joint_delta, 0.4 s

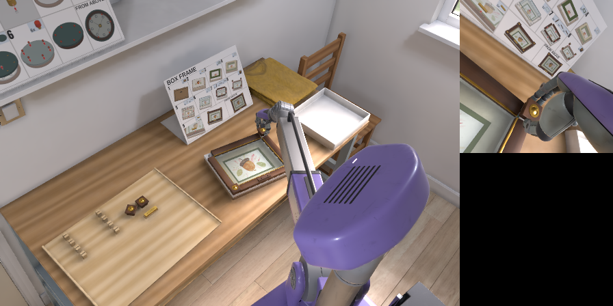R joints 34 81 295 18 -46 -38, 794 -447 72, 0 -9 -100, 99 -11 1, 33, tips 15 22 123, 24 69 123, 7 70 123, -8 29 64, -17 31 56. Torso joints 697. Base. Camera -173 553 1390, 52 -44 -73, -60 -80 6

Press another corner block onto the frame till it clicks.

R500499501500500499485t503519496i499488498m500493498r500500498l501500501 B500500500
